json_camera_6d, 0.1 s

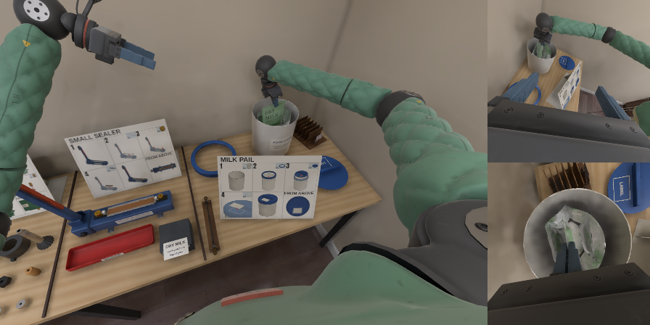R 157 -291 1006, 32 49 81, 40 71 -58, 2. L -250 -274 541, 83 17 53, 36 56 -75, 110. Base. Head -20 50. Camera 876, 0 -63 -77
{"right": {"position": [0.157, -0.291, 1.006], "rotation": [0.860, -0.510, -0.027, 0.401, 0.707, -0.583], "gripper": 0.002}, "left": {"position": [-0.250, -0.274, 0.541], "rotation": [0.424, -0.811, -0.404, 0.358, 0.560, -0.748], "gripper": 0.110}, "base": [0.000, 0.000, 0.000], "head": [-0.349, 0.874]}

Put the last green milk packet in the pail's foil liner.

{"right": {"position": [0.157, -0.262, 1.043], "rotation": [0.860, -0.510, -0.028, 0.401, 0.708, -0.581], "gripper": 0.005}, "left": {"position": [-0.251, -0.274, 0.541], "rotation": [0.423, -0.811, -0.405, 0.358, 0.560, -0.747], "gripper": 0.110}, "base": [0.000, 0.000, 0.000], "head": [-0.349, 0.873]}
